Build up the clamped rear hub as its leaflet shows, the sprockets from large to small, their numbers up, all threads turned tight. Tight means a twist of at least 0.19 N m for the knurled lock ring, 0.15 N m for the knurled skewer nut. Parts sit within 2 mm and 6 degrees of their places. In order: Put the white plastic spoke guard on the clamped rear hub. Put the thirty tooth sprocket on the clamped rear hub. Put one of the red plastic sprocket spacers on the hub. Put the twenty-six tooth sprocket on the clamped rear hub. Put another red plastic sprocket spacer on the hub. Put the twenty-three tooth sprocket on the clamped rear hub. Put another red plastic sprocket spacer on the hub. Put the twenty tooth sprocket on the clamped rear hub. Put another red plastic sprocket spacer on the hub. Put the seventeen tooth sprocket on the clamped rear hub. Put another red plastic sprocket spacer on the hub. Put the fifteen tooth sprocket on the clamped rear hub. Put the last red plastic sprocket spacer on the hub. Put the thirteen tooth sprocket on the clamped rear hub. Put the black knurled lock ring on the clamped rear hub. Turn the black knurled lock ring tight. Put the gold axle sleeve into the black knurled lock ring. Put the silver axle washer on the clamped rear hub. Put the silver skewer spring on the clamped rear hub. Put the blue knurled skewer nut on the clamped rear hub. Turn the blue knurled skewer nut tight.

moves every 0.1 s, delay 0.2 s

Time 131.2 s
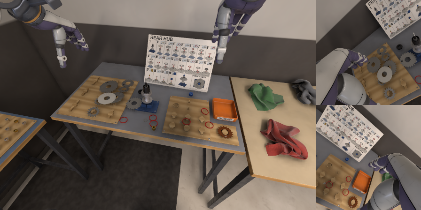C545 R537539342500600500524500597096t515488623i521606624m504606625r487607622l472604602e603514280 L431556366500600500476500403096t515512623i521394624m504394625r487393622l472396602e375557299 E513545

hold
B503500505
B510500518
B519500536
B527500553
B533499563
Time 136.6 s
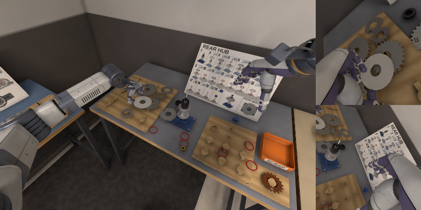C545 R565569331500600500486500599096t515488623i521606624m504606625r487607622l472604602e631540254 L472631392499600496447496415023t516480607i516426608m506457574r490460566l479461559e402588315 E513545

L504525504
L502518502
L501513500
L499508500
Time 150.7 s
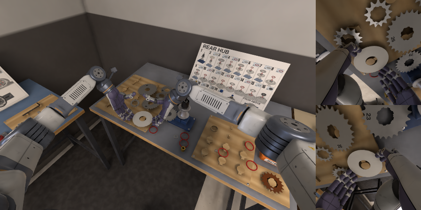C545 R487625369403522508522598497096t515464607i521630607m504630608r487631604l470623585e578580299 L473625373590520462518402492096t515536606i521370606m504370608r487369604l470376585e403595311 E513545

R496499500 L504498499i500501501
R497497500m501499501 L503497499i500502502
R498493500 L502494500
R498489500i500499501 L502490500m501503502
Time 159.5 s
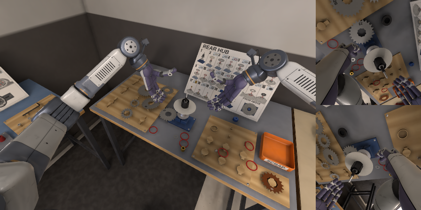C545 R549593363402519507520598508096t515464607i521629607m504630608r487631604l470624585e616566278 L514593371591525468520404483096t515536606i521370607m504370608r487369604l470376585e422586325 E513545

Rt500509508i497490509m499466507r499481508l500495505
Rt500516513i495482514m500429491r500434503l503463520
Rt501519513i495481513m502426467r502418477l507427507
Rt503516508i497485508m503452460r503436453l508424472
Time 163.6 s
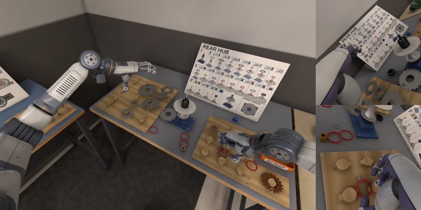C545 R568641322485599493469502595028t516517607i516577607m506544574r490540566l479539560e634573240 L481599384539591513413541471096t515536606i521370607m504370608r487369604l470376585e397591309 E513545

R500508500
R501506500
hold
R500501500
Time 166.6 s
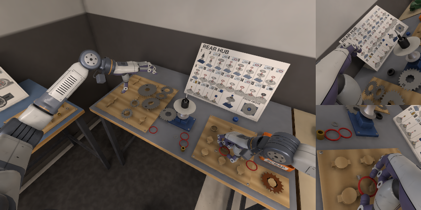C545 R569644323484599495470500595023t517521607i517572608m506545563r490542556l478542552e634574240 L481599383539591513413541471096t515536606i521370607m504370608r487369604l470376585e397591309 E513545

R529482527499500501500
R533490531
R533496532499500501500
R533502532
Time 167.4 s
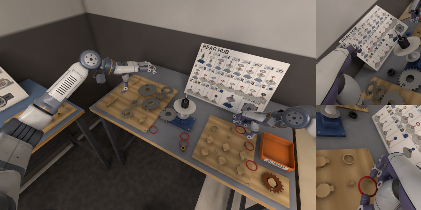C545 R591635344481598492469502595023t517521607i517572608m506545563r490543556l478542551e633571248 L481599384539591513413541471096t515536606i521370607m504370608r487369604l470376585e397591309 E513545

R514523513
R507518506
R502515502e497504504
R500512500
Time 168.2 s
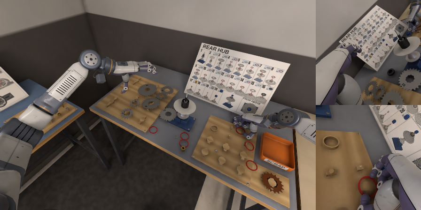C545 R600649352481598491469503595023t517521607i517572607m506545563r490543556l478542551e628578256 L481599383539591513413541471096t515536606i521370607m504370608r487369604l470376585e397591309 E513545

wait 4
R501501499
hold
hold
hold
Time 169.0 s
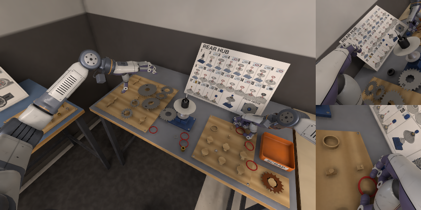C545 R600649352481598491469502595023t517521607i517572607m506545563r490543556l478542551e628578256 L481599384539591513413541471096t515536606i521370607m504370608r487369604l470376585e397591309 E513545

Rt500505498i501494498
Rt500502500i500498500
R500500500t500499500i500501500
Rt499497500i499503500
Rt498496500i499504500
Rt500497500m500500501r500499501l500500501
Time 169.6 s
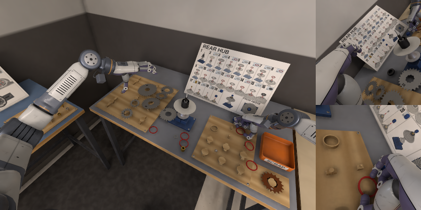C545 R600649351481598491469502595023t517521607i517572607m506545563r490543556l478542551e628578256 L481599384539591513413541471096t515536606i521370607m504370608r487369604l470376585e397591309 E513545

Ri500503500
Rr500500501
Ri500501500
hold
hold
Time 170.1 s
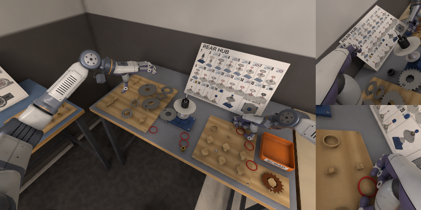C545 R600649351481598491469503595029t517517607i516577607m506545564r490543557l478542552e628578256 L481599384539591513413541471096t515536606i521370607m504370608r487369604l470376585e397591309 E513545

Lt500500501i499501501m500501501
Rm500499502r500499501l500499501 Lt500496505i498506506m499515506r500509505l500500501
Rm500499505r500498504l501499503 Lt503489511i496515512m500558501r500546510l501520516
Rm500500506r500500504l500500503 Lt502482513i495519513m501578478r501581488l505558518
Rm500500506r500499504l501499504 Lt501481511i496519510m502564462r502575464l509579490
Rm500500505l500500503 Lt501487507r505542457l508561460
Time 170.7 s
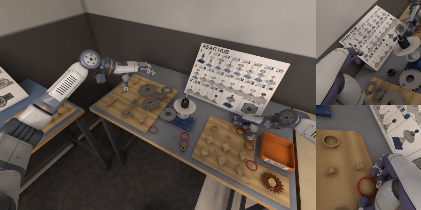C545 R600649351481598491469503595029t517517607i516577607m506544567r490541559l478541554e628578256 L481599384539591513413541471096t516529614i518379616m504410614r487399614l470388595e397591309 E513545

Rm500499504r500500502 Lm501508485r503511474l506528461
Rr500500502l500500502 Lt499498501i500501501m501502494r500502490l501504479
Rm500500501r500500502 Lr500500494
Rr500500502 Lt498500500r500500496l500499497
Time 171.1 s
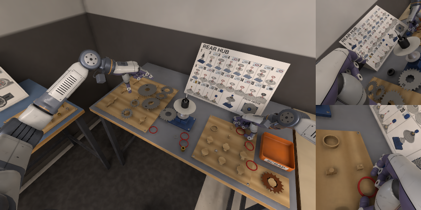C545 R600649351481598491469503595028t517517607i516577607m506543574r490541563l478540557e628578256 L481599384539591513413541471073t518513623i515394623m506456577r490460571l479461564e397591309 E513545

Rr500500502 Lr500500498
R500495500l501500501 L500501511497495501500t499488502i500512502r500500499e502494505
R500484500r500499501 L499504532493485503500
R499475501l501499501 L499509546491476505500t500487501i500513501
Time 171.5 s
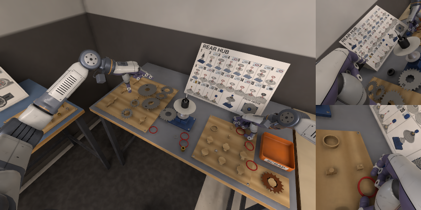C545 R600649351481598491469503595029t517517607i516577607m506544574r490541565l478540558e628578256 L481599384539591513414541471072t515512623i515395624m506456575r490460567l478461560e397591309 E513545

R497473501501499500500 L499518547490474506500t500491497i500511492
R492468502503494500500 L499526541489472506500t500491492i500511488
R486460502507488499500 L499533534489471506500t501489484i501510483
R481453503510484499500e504487498 L500539528489471506500t501488492i500503500m500500499l501500499
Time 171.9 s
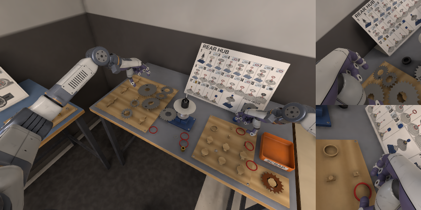C545 R599640352481598492468502595029t517517607i516577607m506544574r490540566l479539559e629575255 L480604400529595511425529441045t515496623i515415622m506456575r490459566l478461560e403588315 E513545

R479451503511483499500e504486498 L500545526490471506500t500485496i501512498m500500497r500500497l501500498
R480452503511483499500 L500549526490471506500t500499495i500501496m499500500r500501500l500501500
R480453503510483499500 L500550527490472506500t500494496i501508494m500500499r500500499l500500499
R479452504510483499500 L500539521492478505500t501486495i502513495m500500497r500499498l500500498
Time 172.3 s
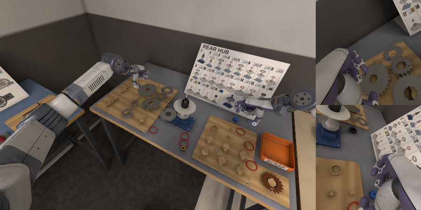C545 R592621354484599502448490585029t517517607i516577607m506544574r490540566l479539559e631570254 L480621412517598505453513413024t516480613i516426614m506456573r490460565l479461559e413588320 E513545

R479451504510483499500 L500522511496488503500t500504498i500496499m500500501r500500501l500500501
R483462502508487499500 Li499491499m500500502l500500501
R491479501505493499500 L499500499500499501500r500500502
L500500499
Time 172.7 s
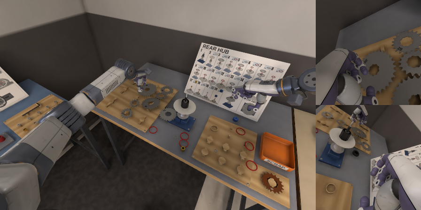C545 R584604355484598511432481571029t517517607i516577607m506544574r490540566l479539559e630566256 L479633418512599499475502403013t516473608i517433608m506456571r490459564l479461558e425589324 E513545

hold
hold
hold
hold
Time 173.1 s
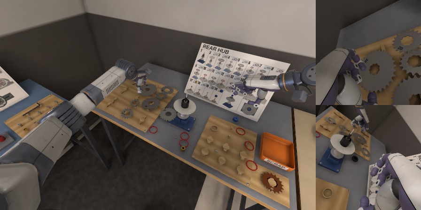C545 R582599356485598514427479565029t517517607i516577607m506544574r490540566l479539559e630566257 L479633418511599499476502403031t516485607i516422608m506456574r490460566l478461559e425589324 E513545

hold
R500500500
R500500500 L500500500
hold
hold
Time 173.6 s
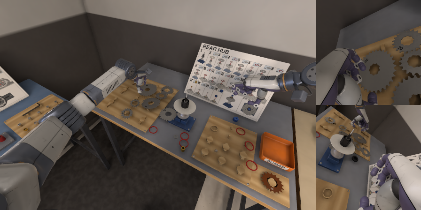C545 R582599356485598514427479565029t517517607i516577607m506544574r490540566l479539559e630566257 L479633418511599499475502403031t516485607i516422608m506456574r490460566l478461559e425589324 E513545

L502514504
L505528508500500499500
L507531508
L505523507
L503516503
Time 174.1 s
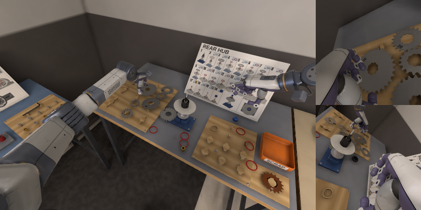C545 R582599356485598514427479565029t517517607i516577607m506544574r490540566l479539559e630566257 L480639420512599499475502403031t516485607i516422608m506456574r490460566l478461559e429590324 E513545

L502512501
L500509500
L500507500
hold
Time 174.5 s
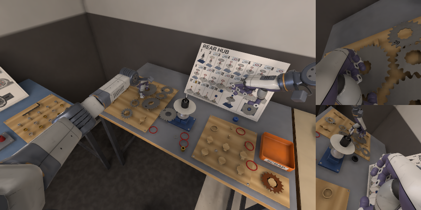C545 R582599356485598514427479565029t517517607i516577607m506544574r490540566l479539559e630566257 L482646421512599499475502403031t516485607i516422608m506456574r490460566l478461559e434592324 E513545

hold
L500500500
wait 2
Lt501496499i501504500
hold
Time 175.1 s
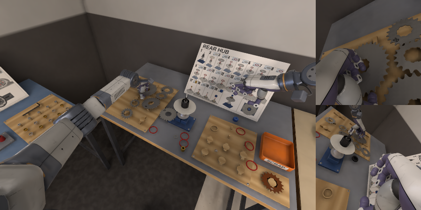C545 R582599356485598514427479565029t517517607i516577607m506544574r490540566l479539559e630566257 L482648421512599499475502403031t516485607i516422608m506456574r490460566l478461559e434592324 E513545

Lt500496499
Lt499502500i500506499
L500501500t500498500i500503499
Lt500496499i500504498m500500498r500500498l501500499
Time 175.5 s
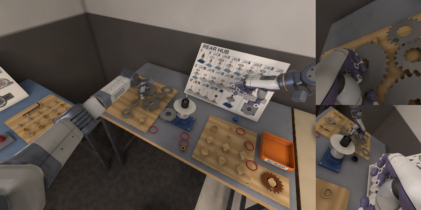C545 R582599356485598514427479565029t517517607i516577607m506544574r490540566l479539559e630566257 L482648421512599499475502403026t516482606i517425608m506456574r490460566l478461559e434592324 E513545

L500501500t501493499m500500497r500500497l501500498
Lm500500497l500500497
Lt500495499m500500497r500500498
Lt500496499i500504499
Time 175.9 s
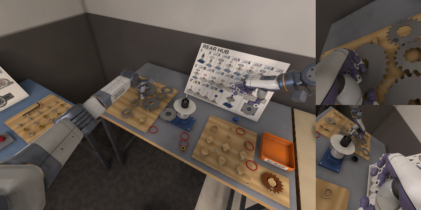C545 R582599356485598514427479565029t517517607i516577607m506544574r490540566l479539559e630566257 L482648421512599499475502403025t516481606i516426607m506456572r490460564l479461558e434592324 E513545

Lr500499499
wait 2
L500499500
L500496500
L500491501
L500485501
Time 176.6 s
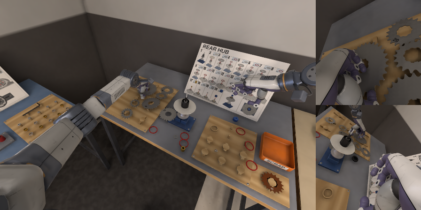C545 R582599356485598514427479565029t517517607i516577607m506544574r490540566l479539559e630566257 L482648421512599499475502403025t517481606i516426608m506456569r490459562l478461556e434592324 E513545

L500480500
L500479500
L500485500
L500493500
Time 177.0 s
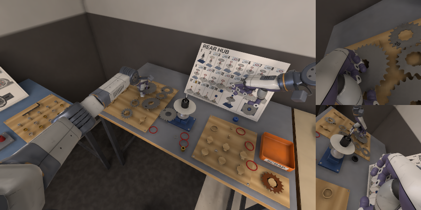C545 R582599356485598514427479565029t517517607i516577607m506544574r490540566l479539559e630566257 L482643421512599499476502403024t517480606i516426608m506456569r490459562l478461556e433591325 E513545

hold
hold
R501502492491509505500 L507484491500503500500
R503505485483518509500e506492489 L514468483500506500500e484494499
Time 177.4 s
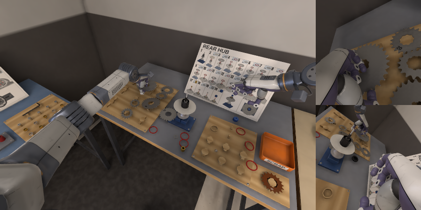C545 R582599356485598514427479565029t517517607i516577607m506544574r490540566l479539559e630566257 L482639421512599499475502403024t517480606i516426608m506456569r490459562l478461556e432590325 E513545

R505506480479523512500 L517458478501507500500e482492500
R506505480479524512500 L517458477500507500500e485491500
R506507480479524512500 L517459477500507500500
R505507481479524512500 L518459478500507500500
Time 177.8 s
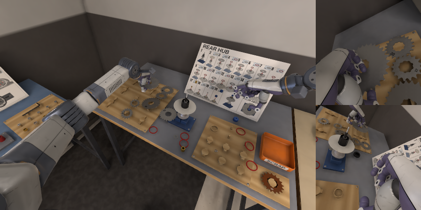C545 R583601350476597500444486581029t517517607i516577607m506544574r490540566l479539559e632564254 L486630416512599499470502405024t517480606i516426608m506456569r490459562l478461556e427588325 E513545

R505507481479524512500 L517459478500507500500
R506507480478524511500 L517459477500508499500
R506507480478523511500 L517459477499508499500
R506507480478524512500 L518460477499508500500
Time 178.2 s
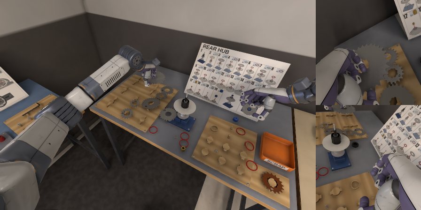C545 R584603342457589484475505597029t517517607i516577607m506544574r490540566l479539559e634562247 L493613407511599498461502408024t517480606i516426608m506456569r490459562l478461556e423585325 E513545

R505508479479523512500 L520463475500507500500
R505509478479523512500 L522468472500507500500
R505508478479523512500 L525475468500508500500
R505508478479524512500 L527481464500508500500e505495503
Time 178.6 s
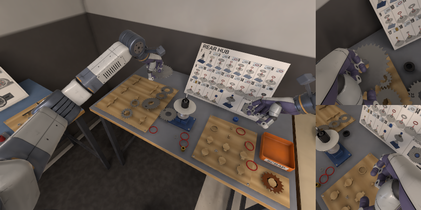C545 R585605333436574477504533594029t517517607i516577607m506544574r490540566l479539559e636561241 L500598397511599496451502413024t517480606i516426608m506456569r490459562l478461556e424580327 E513545

R505508478479524512500 L529490462500508500500e506498502
R505508478478524512500 L530495462500508500500
R505508478479523512500 L530498462499507499500
R505508477478523511500 L530499461499507499500
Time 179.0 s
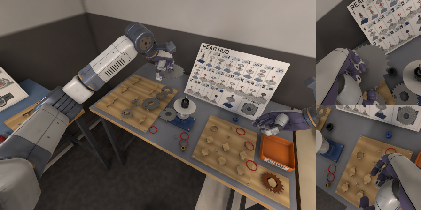C545 R586608325418555483525560576029t517517607i516577607m506544574r490540566l479539559e638560233 L510590383511599495442503419024t517480606i516426608m506456569r490459562l478461556e426579328 E513545

R504508477479523511500 L530500461500507500500
R504507477479523512500 L530500461500507500500
R504508476479523512500 L530500461500507500500
R504507476478523512500 L529499461500508500500
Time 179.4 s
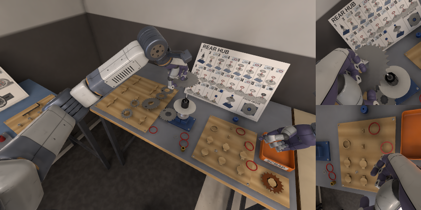C545 R588610317408540496533581548029t517517607i516577607m506544574r490540566l479539559e638559224 L521589369511599494435502424024t517480606i516426608m506456569r490459562l478461556e431581329 E513545

R503507476479523512500 L529500462500508500500
R502506478480522511500 L529502462500508500500
R501504485487514507500 L529507462500507499500
R501502494 L528512464500507499500
